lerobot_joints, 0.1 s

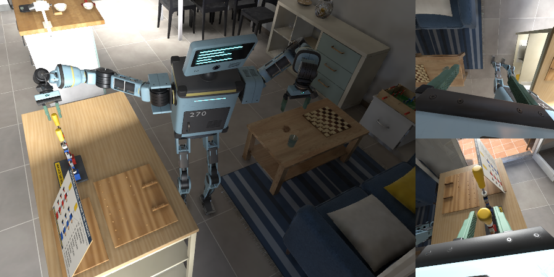R joints 106 130 -72 60 -54 98 -76, 49 -779 371, 71 18 -68, 25 -97 1, 39. L joints 14 132 24 105 137 -97 28, 334 367 513, 0 0 -100, 0 -100 0, 110. Torso joints 488. Base. Camera 1307 -389 1403, -67 23 -71, 25 97 8
{"right_j1.pos": 106.4, "right_j2.pos": 130.1, "right_j3.pos": -71.9, "right_j4.pos": 60.2, "right_j5.pos": -53.7, "right_j6.pos": 97.9, "right_j7.pos": -75.6, "right_grip.pos": 36, "left_j1.pos": 14.5, "left_j2.pos": 132.4, "left_j3.pos": 24.5, "left_j4.pos": 105.1, "left_j5.pos": 137.4, "left_j6.pos": -96.8, "left_j7.pos": 27.7, "left_grip.pos": 100, "t1.pos": 487.8, "forward.pos": 0.0, "left.pos": 0.0, "turn_left.pos": 0.0}

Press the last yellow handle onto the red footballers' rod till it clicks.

{"right_j1.pos": 106.4, "right_j2.pos": 130.1, "right_j3.pos": -71.9, "right_j4.pos": 60.2, "right_j5.pos": -53.7, "right_j6.pos": 97.9, "right_j7.pos": -75.5, "right_grip.pos": 36, "left_j1.pos": 14.5, "left_j2.pos": 132.4, "left_j3.pos": 24.4, "left_j4.pos": 105.0, "left_j5.pos": 137.4, "left_j6.pos": -96.8, "left_j7.pos": 27.7, "left_grip.pos": 100, "t1.pos": 487.8, "forward.pos": 0.0, "left.pos": 0.0, "turn_left.pos": 0.0}
